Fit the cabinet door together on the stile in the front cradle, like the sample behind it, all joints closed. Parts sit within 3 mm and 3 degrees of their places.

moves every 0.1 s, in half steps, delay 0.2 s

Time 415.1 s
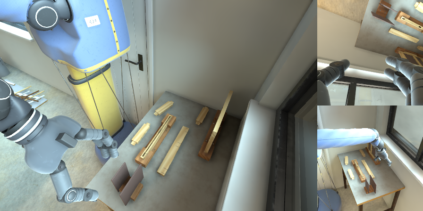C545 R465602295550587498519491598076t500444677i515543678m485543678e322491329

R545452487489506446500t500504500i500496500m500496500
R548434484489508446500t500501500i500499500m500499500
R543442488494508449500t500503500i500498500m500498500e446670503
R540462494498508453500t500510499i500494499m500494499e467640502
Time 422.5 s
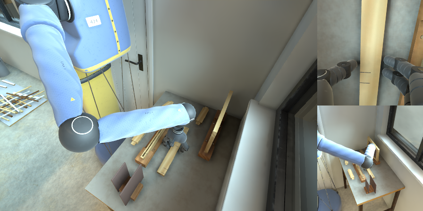C545 R527723381500600500413500550057t500459676i515539678m485539678e440602327

R499498501
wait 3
Rt500507500i500492500m500492500
Rt500512500i500488500m500488500
Ri500488500m500488500
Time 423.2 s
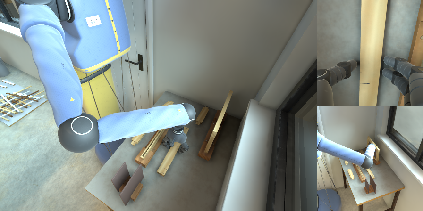C545 R527723381500600500413500550057t500460676i515539678m485539678e440602327

Rt500504499i500497499m500497499
Rt500510497i500493498m500492498
Rt500518494i500487496m500487496
Rt500520493i500485495m500485495
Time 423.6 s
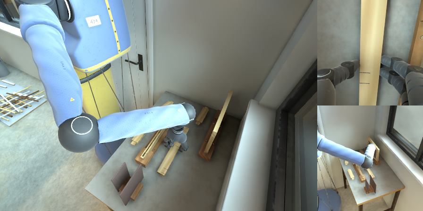C545 R527723381500600500413500550041t500467676i515531678m485531678e440602327

Rt500521493i500483495m500483495
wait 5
R500494503
hold
hold
hold
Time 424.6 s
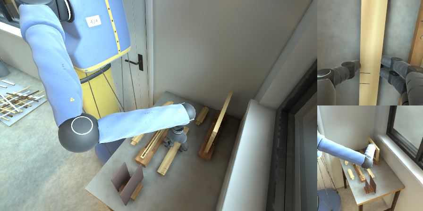C545 R527723381500600500413500550039t500469676i515531678m485531678e440602327

R494472505500504500500e509462489
R490452507500512500500e517426480
R496452504500528500500e518430484
R503476500500540500500e509472495
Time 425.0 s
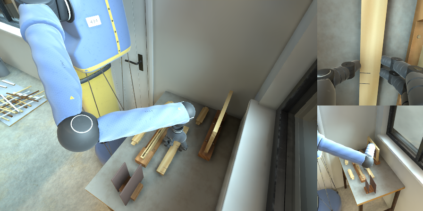C545 R526720381500600500414500552039t500469676i515531678m485531678e441600326

R507508499500532500500
R506532500500516500500
R501534501500506500500
R501522501500502500500
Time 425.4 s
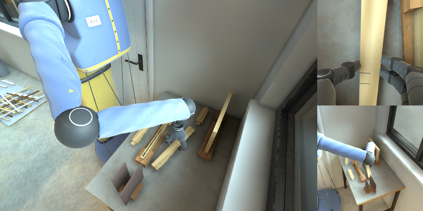C545 R527720381500600500428500570039t500469676i515531678m485531678e443593325

R500508503
hold
hold
R499498501t500516495i500487497m500487497
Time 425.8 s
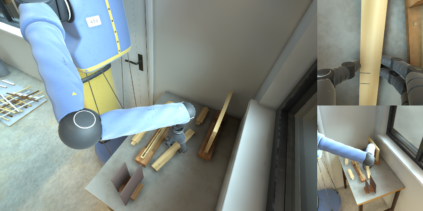C545 R527723381500600500429500570039t500469676i515531678m485531678e443596326

Rt500505499i500496499m500496499
Rt500499500i500501500m500501500
Rt500498500i500502500m500502500
Rt500497500i500503500m500503500
Rt500496500i500504500m500504500
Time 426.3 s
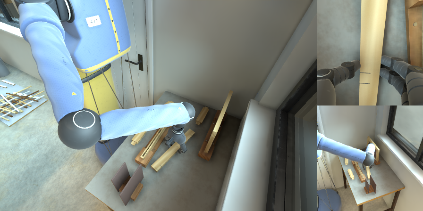C545 R527723381500600500429500570041t500468676i515531678m485532678e443596326

Rt500494500i500505500m500505500
hold
Ri500503500
hold
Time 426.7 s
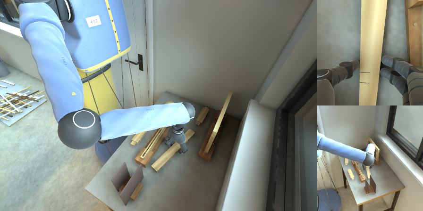C545 R527723381501600500429500570050t500463676i515536678m485536678e443596326

Rm500501500
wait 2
R498496504496500496500
R495494507489500491500
R492494510484500485500
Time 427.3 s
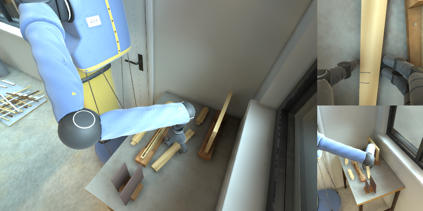C545 R527723381501600500429501570055t500460676i515538678m485538678e443596326

R491494511481500482500
R492496510482500483500
R494496508488500487500
R498496507493500493500
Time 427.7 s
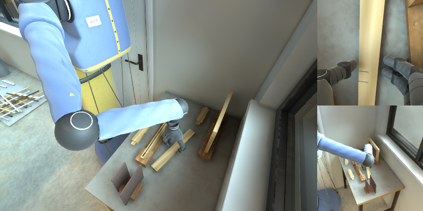C545 R525722382513598487430518569055t500460676i515538678m485538678e441596325

hold
hold
hold
Rt500504500i500496500m500496500
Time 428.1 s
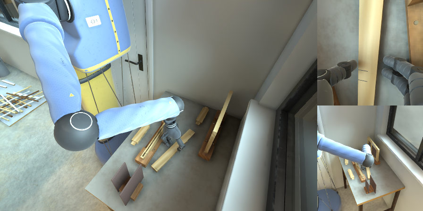C545 R525722382516598484431522569055t500460676i515538678m485538678e441596325

Ri500495500m500495500
Rt500504500
Rt500504500i500495500m500495500
Rt500504500i500495500m500495500
Rt500504500i500495500m500495500
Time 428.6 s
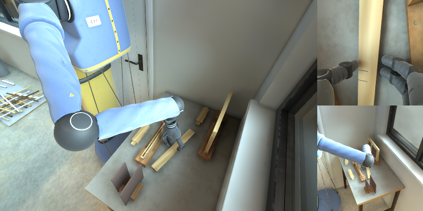C545 R525722382516598484431522569047t500464676i515534678m485534678e441596325

Rt500499500i500495500m500495500
Ri500495500m500495500
Ri500495500m500495500
Ri500495500m500495500
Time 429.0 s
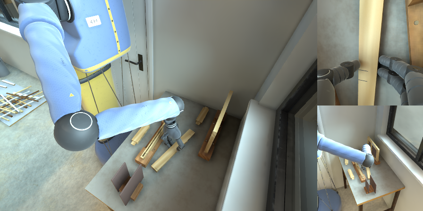C545 R525722382516597484431522569039t500466676i515528678m485528678e441596325

Rt500501500i500501500m500499500
Rt500506499i500498499m500498499
hold
Ri500497499m500497499
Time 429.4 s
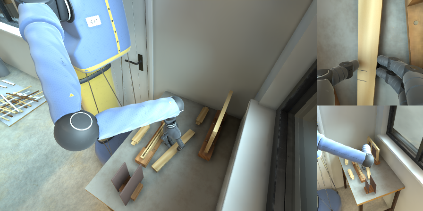C545 R525722382516598484431522569038t500465676i515525678m485525678e441596325

Rt500504499i500496499m500496499
Rt500504499i500495499m500495499
Rt500505499i500495499m500495499
R500498500501500501500t500505499i500495499m500495499
R503496497511500512500t500505499i500495499m500494499
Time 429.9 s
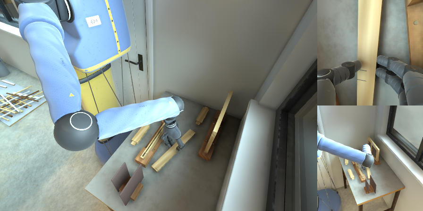C545 R525722382516597484431522569030t500470675i515523677m485523677e441596325

R507494493520500522500t500506499i500494499
R512496492527500527500t500507498m500494498
R512498492528500528500t500508498i500493498m500493498
R510500491528500528500t500508498i500491497m500491497
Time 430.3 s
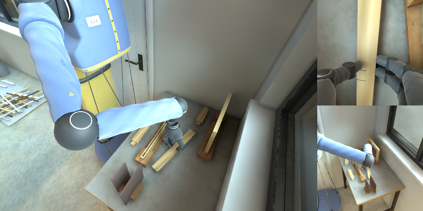C545 R526721382509599491429512570027t500472675i515522677m485522678e442595325

R510502491527500530500t500509498i500490497m500490497
R512504492527500530500
R512504492527500530500
R510504491528500528500t500511498i500489497m500489497
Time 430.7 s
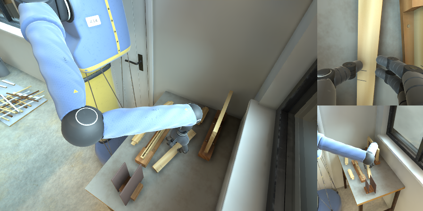C545 R528720380489599511429485569027t500473674i515522678m485522678e447594328

R510506491530500530500
R509506495527500530500t500512497i500487496m500487496
R507508496527500530500t500513496
R512506495527500527500
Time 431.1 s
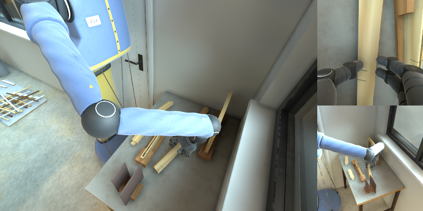C545 R530719377470591530435458563026t500474675i515523678m485523678e459596336

R526498496526500520500t500514495i500485495m500485495
R508502500515500516500
R499498501500500500500t500518494i500485495m500484495 B500500500
hold
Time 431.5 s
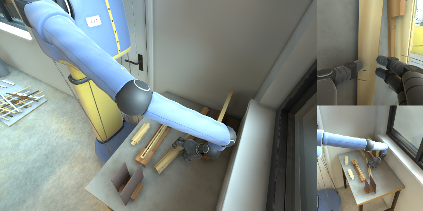C545 R532718376455577546445436554026t500473676i515521677m485521678e480590355

Rt500520493
hold
R500498503
Rt500518493i500487496m500487495
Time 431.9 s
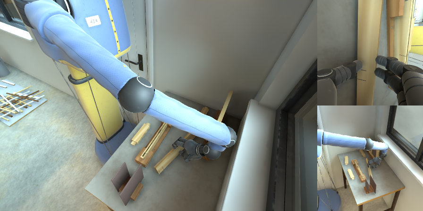C545 R532718375455576546445436554026t500472676i515521677m485521677e481590355

R501498499493500493500t500508497i500494498m500494498
R506496495484500482500t500499500i500501500m500501500
R508492490481500479500t500498500i500502500m500501500
R509492492483500481500t500496500i500502500m500502500
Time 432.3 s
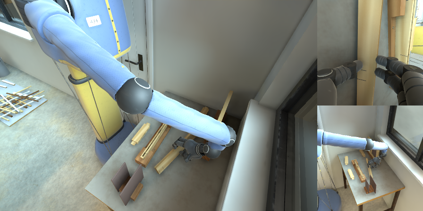C545 R533718375457579544443439556026t500473676i515522677m485522677e479589353

R510492493484500482500t500497500m500502500
R510492493485500484500t500501500
R510492493488502487500t500502500
R507494496489502488500
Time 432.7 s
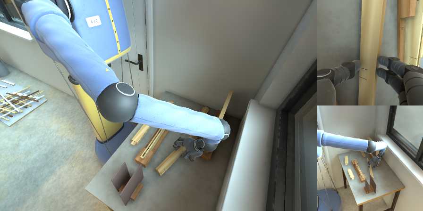C545 R535717372468589533436454562033t500469676i515525677m485525678e469583341

R506494495488500487500
R504496496486500488500
R503498497i500498499
R501500501496500496500i500497499m500497499
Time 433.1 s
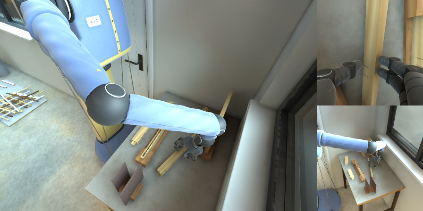C545 R537716371476594525433466566032t500472676i515527678m485526678e464580335

hold
Ri500497499
Ri500497500m500497500
Ri500497500
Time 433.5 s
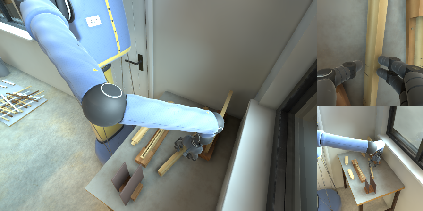C545 R538716370479595523432469567031t500472676i515526677m485526677e462579334

R500496503500500500500t500499500i500498500m500499500
R504482499t500489501i500511501m500513501
R507460493t500488501i500516501m500517501
R492440497497498497500i500514501m500514501
